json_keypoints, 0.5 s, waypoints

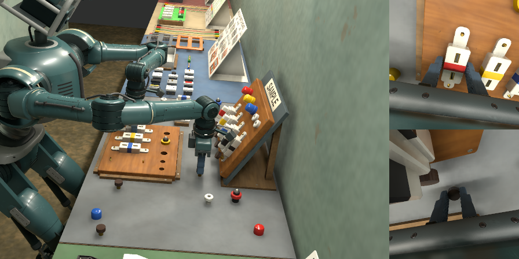R 588 -112 831, 0 0 -100, 14 -99 0, 21. L 323 78 839, 0 1 -100, 14 -99 -1, 42. Base. Camera 696 -1318 1595, -10 88 -46, 98 15 8
{"right": {"points": [587.7, -112.6, 950.7, 585.0, -91.9, 830.7, 590.9, -132.9, 830.7]}, "left": {"points": [322.6, 77.1, 958.9, 327.3, 47.3, 838.7, 318.5, 108.8, 839.2]}, "base": [0.0, 0.0, 0.000]}

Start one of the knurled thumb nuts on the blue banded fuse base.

{"right": {"points": [572.3, -110.0, 968.7, 570.1, -100.1, 848.8, 574.9, -119.5, 848.7]}, "left": {"points": [323.1, 77.9, 977.0, 328.3, 46.7, 857.0, 319.2, 110.1, 857.1]}, "base": [-0.2, 0.1, 0.000]}
